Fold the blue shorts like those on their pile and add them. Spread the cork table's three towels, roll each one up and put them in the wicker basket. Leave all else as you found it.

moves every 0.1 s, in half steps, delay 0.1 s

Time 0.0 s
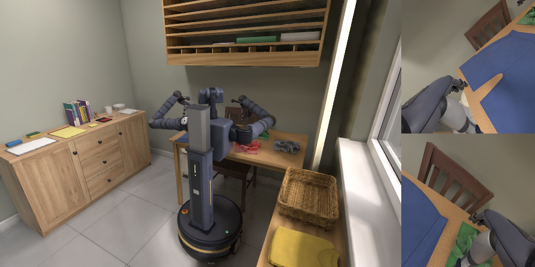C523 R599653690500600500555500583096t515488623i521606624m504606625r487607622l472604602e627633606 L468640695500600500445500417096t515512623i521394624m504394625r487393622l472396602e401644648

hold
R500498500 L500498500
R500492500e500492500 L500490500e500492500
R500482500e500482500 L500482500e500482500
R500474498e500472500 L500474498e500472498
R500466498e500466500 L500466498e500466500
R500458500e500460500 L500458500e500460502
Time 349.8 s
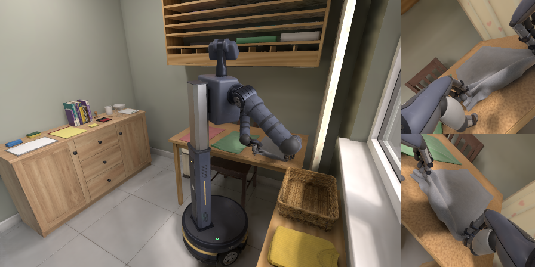C523 R646686557501600505528495596000t514542623i521553626m505547624r487547621l473549609e604613465 L601685586520595523439531427038t515480624i521426625m504427625r487425621l472423609e581613627

R487502479512500497500 L487500485e507492474
R487502481514500497500 L487500483m500499500e507492474
R489502481514500497500 L489500485t500502500e505494476
R491502488508500498500 L494500490e503498486
R498502496
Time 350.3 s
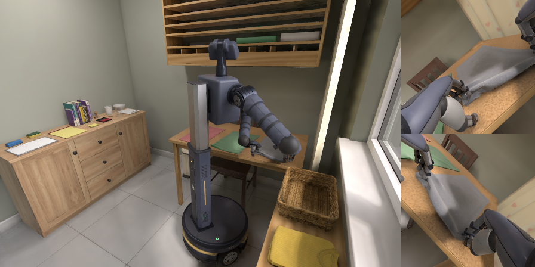C523 R643686552505598517527482595000t514542623i521553626m505547624r487547621l473549609e600609458 L597685581520595523439531427039t515480624i521426625m504426625r487425621l472423609e583611620

hold
hold
R500500500 L504498508496506504500t500492500i500509500m500508500r500508500l500509500e499498522
L509496516492510508500t500497500i500502500m500501500r500506500l500506500e498498548
L513496521491512510500t501487498i500507499m500503499r500506500l500506500e495498558
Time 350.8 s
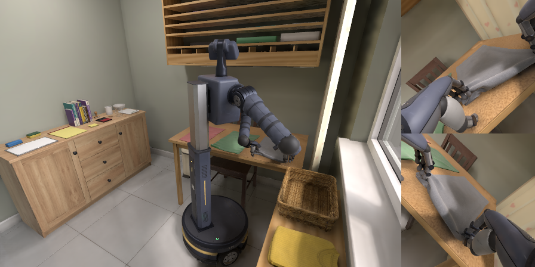C523 R642686551505598518527481594000t514542623i521553626m505547624r487547621l473549609e599609458 L597685581519596522437529428037t515480624i521428626m504427625r487427621l472425609e584611622

L511496521491514510500t502477494i500512497m500506498r500505500l500504500e493498560
L511494521490514508500t500498500i500505500m500504500l500505500e491498561
L511494519490514508500t499503502i500502501m500503501e487498559
L511496519491514510500m500503501e485498557
L511502521491514510500t500499500i500501500m500501500r500504500l500503500e481500557
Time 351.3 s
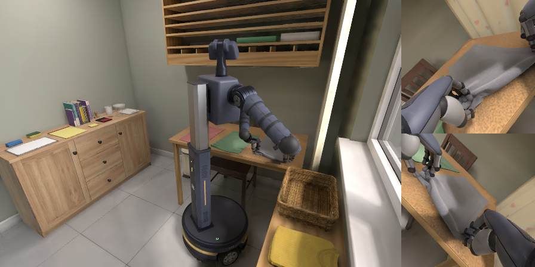C523 R642686551505598518527481594000t514542623i521553626m505547624r487547621l473549609e599609458 L600684586512599511426517434018t515468623i521437625m504433625r487436621l472434609e581610637

L513502523491514510500t501485496i500508498m500504499r500505500l500504500e479502555
L513502521492514508500t500500501i500499500m500502500r500499500l500499500e479500551
L509500514494508504500r500497500e486500531
L502500504498502502500t499508502m500500501e493500510
hold
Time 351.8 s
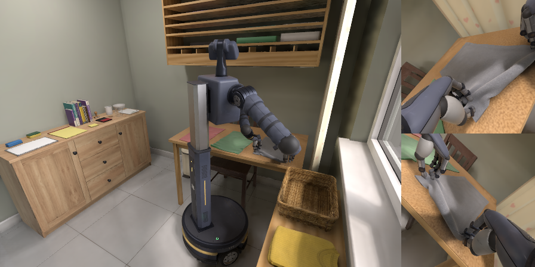C523 R642686551505598518527481594000t514542623i521553626m505547624r487547621l473549609e599609458 L603684591505600503418505443014t515466624i521438625m504437625r487437621l472435609e577610650

hold
hold
L498506500507502490500e492520490
L496512498515504477500e483538479
L492512494519504473500e477544473
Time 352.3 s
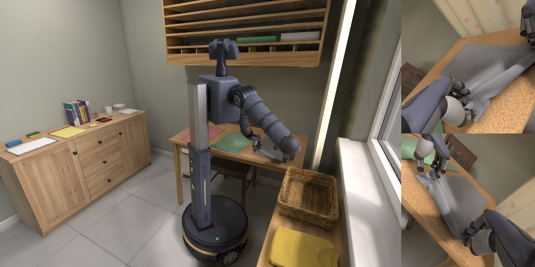C523 R642686551505598518527481594000t514542623i521553626m505547624r487547621l473549609e599609458 L603685591507600505418509443018t515470624i521437625m504437626r487436621l472434609e576612650

L492510494519504473500e475542473
L494506496515504475500e475538479
L496504498513504479500e475532487
L498504500t501502500
hold
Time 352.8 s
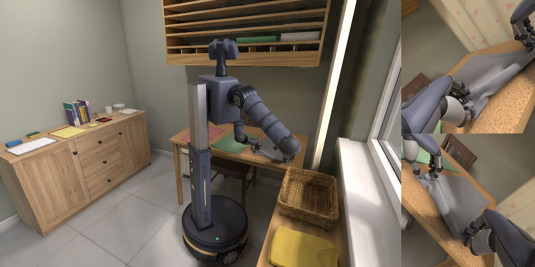C523 R642686551505598518527481594000t514542623i521553626m505547624r487547621l473549609e599609458 L602686590530593519421536450017t514469624i521436625m504437626r487436621l472434609e569622644

hold
Lt501502501
Lt501508501i500495500m500495500r500495500l501495500
L500504500500502500500t501518501i500487500m500487500r500487500l500487500e494506502
L498502496t501530500i500480500m500481500r500480500l500483500e488510503
L494502490498502502500t502532499m500486500l501487500e486512503
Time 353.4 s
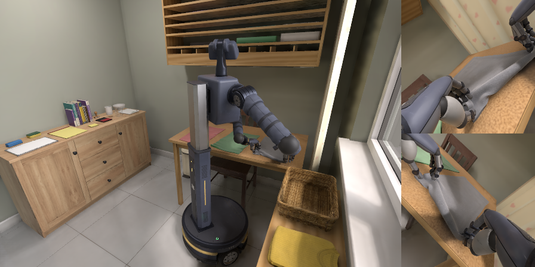C523 R642686551505598518527481594000t514542623i521553626m505547624r487547621l473549609e599609458 L602686590532593520421538451024t515470623i521431625m504431626r487430622l472428609e568623644

L491504488498504504500t502532499m500491500l501494500e486512501
L489506489498504504500t502530498l500496500e486512501
L492508490498502504500t502528498e486512501
L490510491498502504500t502525498e484514499
L489510489498504504500t503524498e482516499
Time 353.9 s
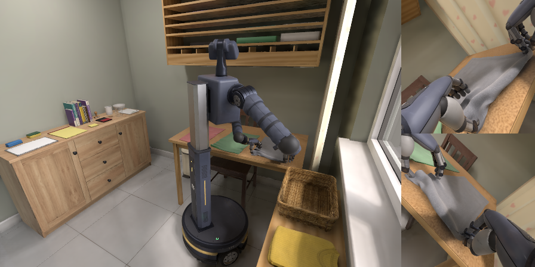C523 R642686551505598518527481594000t514542623i521553626m505547624r487547621l473549609e599609458 L602684588531593518420536452057t515488623i521416625m504416626r487415621l472414609e565625644

L489510489e484516497
L489508489498502502500t503521497e484514497
L489508489498502504500t504518497e484514497
L489510489t504513497e484514495
L489508489500504502500t504507498e484514495
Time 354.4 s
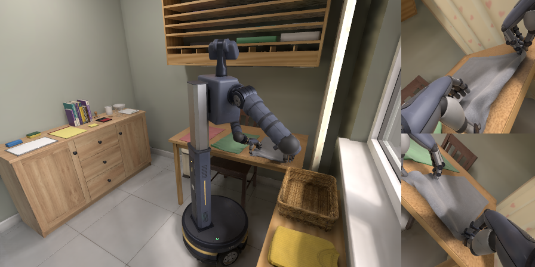C523 R642686551505598518527481594000t514542623i521553626m505547624r487547621l473549609e599609458 L600684586529594516418533453064t515495623i521416625m504416626r487415621l472413609e562628645

L491506488e484512497
L494504490498502502500e484512497
L494504490498502502500t502506500e484512497
Lt501505500
Lt500504500
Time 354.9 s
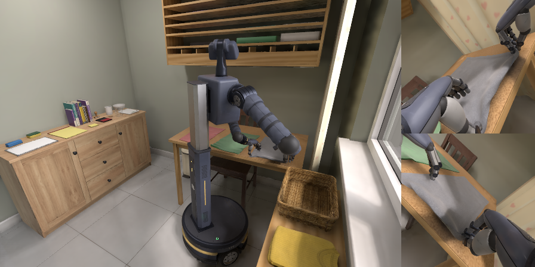C523 R642686551505598518527481594000t514542623i521553626m505547624r487547621l473549609e599609458 L598684583527595515416531455066t518497621i521416625m504416626r487415621l472413609e558631644

Lt499504500
hold
Lt498504500
R498496498504500500500 Lt498503500
R496490494510500497500
R494482490518500495500 L498504500t498503500
R493474488524500493500 Lt497502500
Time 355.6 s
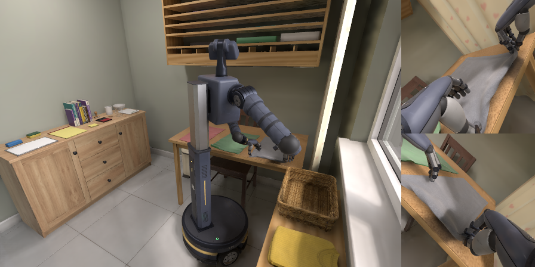C523 R642685551506597522527478594000t514542623i521553626m505547624r487547621l473549609e599608457 L598684583527595514416531455065t517496622i521416625m504416626r487415621l472413609e557632644

R491472488526500493500 Lt497502500
R491474488526500493500 Lt497501500
R494480490522500493500
R498486494514500495500 Lt497501500
R500492498508500498500 Lt497500500
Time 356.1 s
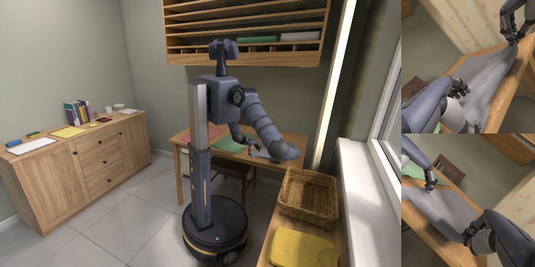C523 R640678548512590542525456586000t514542623i521553626m505547624r487547621l473549609e585612452 L598684583527595514416531455064t516495622i521416625m504416626r487415621l472413609e557632644

hold
Lt498499500
hold
Lt498498500
R500500498 Lt498497500
R502498494500498500500
R506496492500496500500 Lt499497501
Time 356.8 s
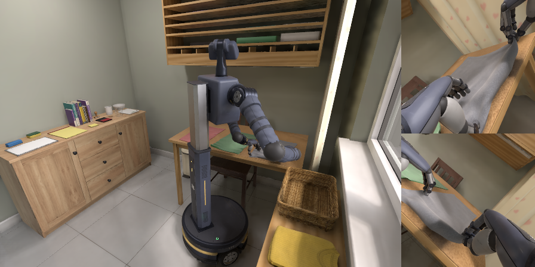C523 R640677548513588545524453585000t514542623i521553626m505547624r487547621l473549609e582614453 L598684583527595514416531455062t514492622i521416625m504416626r487415621l472413609e557632643

R507496490500496500500e510490496
R505496490500496500500e510490496 Lt500497501
Re504496498
R502498498
hold
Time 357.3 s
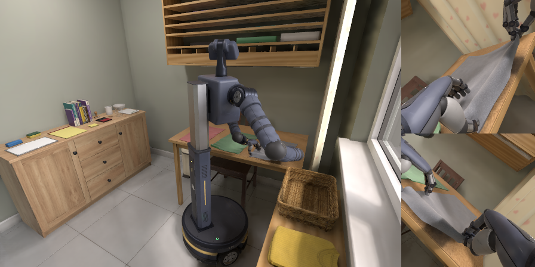C523 R641676546512588546522453585000t514542623i521553626m505547624r487547621l473549609e583612452 L598684583527595514416531455058t515488623i521416625m504416626r487415621l472413609e557632644

hold
Lt499501501
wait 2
R502504500498500500500 Lt499502501
R502510500 L498504498e488508499
R502518502496502502500 L496504496t499503500e480512497
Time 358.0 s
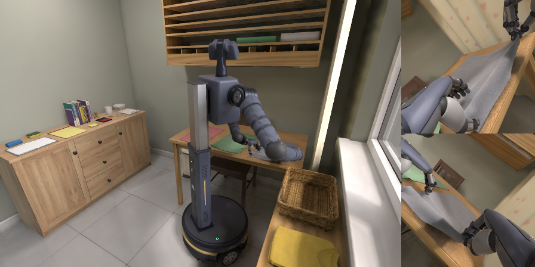C523 R641677546512589545522454586000t514542623i521553626m505547624r487547621l473549609e583612452 L598684583527595514416531455057t515488624i521416625m504416626r487415621l472413609e557632644

R502526502494502502500 L494504494e480512495
R504530502494502502500 L494504492t500506500e482512493
R502532502494504502500 L492502490t500507500e484514493
R502524504494504500500 L492502490t500509500e484512493
R502516502496502500500 L494502492t500510500e484510495
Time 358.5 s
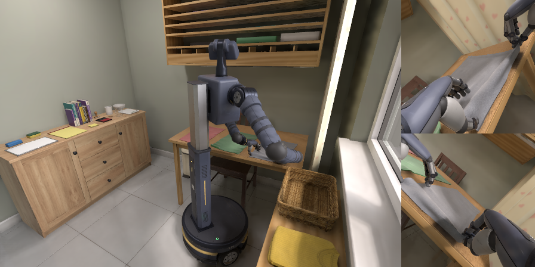C523 R642684546511591540525458587000t514542623i521553626m505547624r487547621l473549609e585614454 L596685581527595515416531455055t514485624i521416625m504416626r487415621l472413609e553635642

R500510500 Lt501510500e486508497
R500504500
Lt500510500
Lt500510500
Rm500495497 Lt500510500
R500502498t504521490i498484493m500500499r500503501l499503501 Lt500511500
R498500496t502502498i499501499m499510502r500511501l497513502
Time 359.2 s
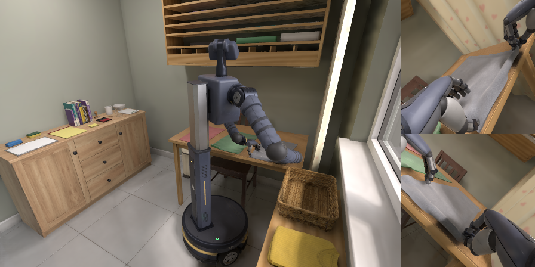C523 R642686546511591539525459588000t514542623i521553626m505547624r487547621l473549609e586615455 L596684581527595515416531455058t515488624i521416625m504416626r487415621l472413609e550636642

R498500494t501481502i500517500m499520502r499521501l499520501 Lt500511500
R500498494t502476502i501519499m499522502r500523501l501523499
R500496494t501475502i500517498m500520501r501514499l502514498 Lt500511500
R498496494t500489500i500510497m500518500r501508499l501507499
R498498494t500498499i500505497m500514499l500503500
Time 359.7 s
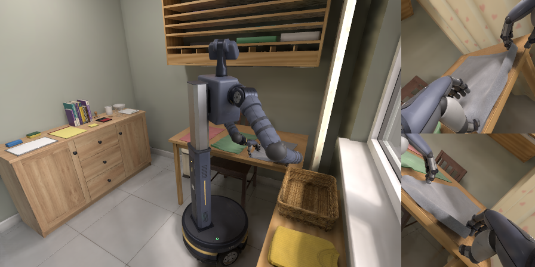C523 R642685545511591539525459588035t515521625i521574626m504568625r487572622l472574610e585614454 L596684581527595515416531455059t515489624i521416625m504416626r487415621l472413609e550636642

R498498494m500510500l500502500
R498496496t500501500i499499500
R498496496i499497501m500501501
R498498494i499496501m500498501 Lt500511499
R498498494i500496501m500495501
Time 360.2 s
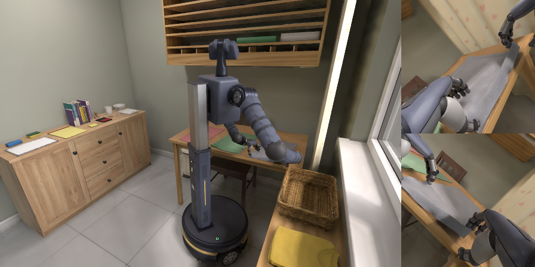C523 R641685544511591539525459588047t515519624i521579624m504582625r488575622l472577609e584614453 L596684581527595515416531455059t515490624i521416625m504416626r487415621l472413609e550636642

R498498494i500497501m500494500
R498496494m500495500
Rm500497500
Lt500509500
Rm500499500
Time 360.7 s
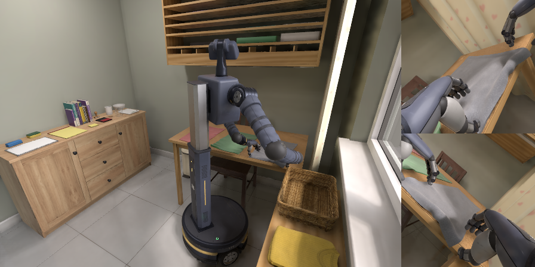C523 R641684542511591539525459588041t515519624i521575625m504575625r488575622l472577609e583613452 L596684581527595515416531455060t515490624i521416625m504416626r487415621l472413609e550636642

Lt500508500
hold
R500488500 L496494498e492504500
R500472500 L496476498e484508501
R500462500 L500464498e478510499
R500460500 L500460500t500497500e478510499
R502472504 L502472504t500494500e480508501
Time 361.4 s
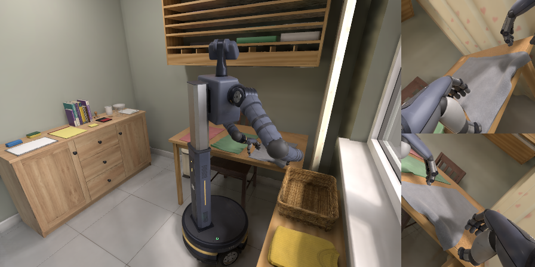C523 R641679542511591539525459588041t515519624i521575625m504574625r488575622l472577609e585609450 L596680580527595514416530455067t515498624i521416625m504416626r487415621l472413609e547638642

R504488510500502500500 L508488508t500493500e482506505
R511498521500504500500 L515498517e481504511
R518502531500506500500 L521502527500502498500e477504519
R526504543502510500500 L530502539e473502527
R531504553502512498500 L536502548500502498500e484494533
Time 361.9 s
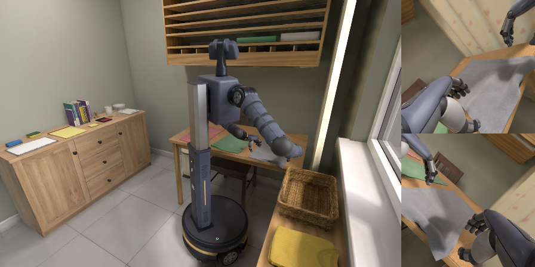C523 R643675546512591539528459587041t515519624i521575625m504574625r488575622l472577609e589607451 L599676584527595515416531456060t515491624i521416625m504416626r487415621l472413609e542639644

R526502549500510498500 L534502544502502498500e496488532
R520500535500508500500 L526502531e503488524
R515500523500506500500 L517502521500500498500
R511502521502504500500 L515500521500500498500
R511502523502504498500e527498517 L515500521500502498500
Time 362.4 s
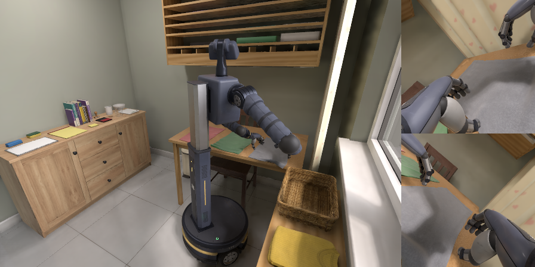C523 R650676557516591538535459584041t515519624i521575625m504574625r488575622l472577609e600607457 L607677594529595515416532457060t515491624i521416625m504416626r487415621l472413609e540637651

R510500530502504500500e547478522 L515500521
R515498529500506500500e568458529 L519502523
R524502537500508500500e572458540 L528502535502502498500
R530504547500510498500e565476553 L536502546
R533506556500512498500e557488559 L541502552500502498500
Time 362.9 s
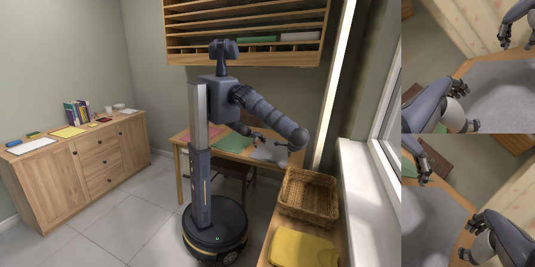C523 R654676565518590539539457582041t515519624i521574625m504574625r488575622l472577609e614601464 L612677600530594515416534458060t515491624i521416625m504416626r487415621l472413609e541634656

R542506570500516500500e558494575 L549502566500502498500
R550506588502518498500e557500593 L560504579502504496500
R555506597502520498500e549508602 L568504587
R553506599500520498500e537512604 L568504587500502498500
R551504596500520498500e527514605 L566502585502504496500
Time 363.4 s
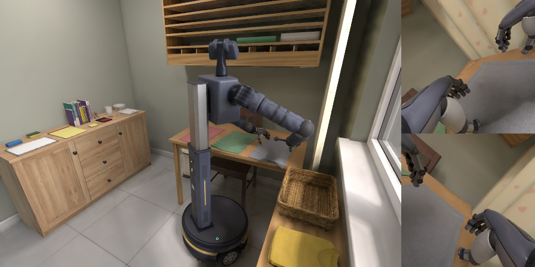C523 R667678586525590537550456574040t515519624i521574625m504574625r488575622l472577609e628600486 L627678619533593515415536461060t515491624i521416625m504416626r487415621l472413609e543627667

R551504592502520498500e517514603 L562502581502504496500
R548504586502518498500 L558504575502504496500
R544504580502516498500 L556502569
R540504572502516498500 L549502564500502498500e515480511
R533502564502514498500 L543502556500502496500e514482509
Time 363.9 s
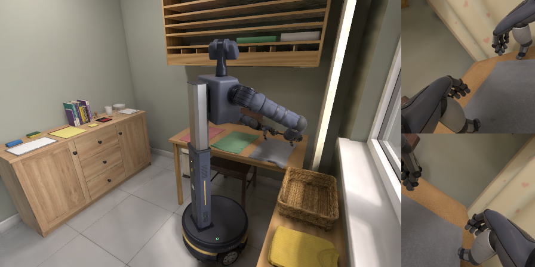C523 R681679610532589533562454564040t515519624i521574625m504574625r488575622l472577609e633604514 L644679641536592515415539464060t515491624i521416625m504416626r487415621l472413609e545620673

R527502553502512500500e483516565 L534502544
R520502541502510500500 L528500535502502498500
R513502527 L519498523
R509502516500504500500 L511500513
R504502506 L504500506
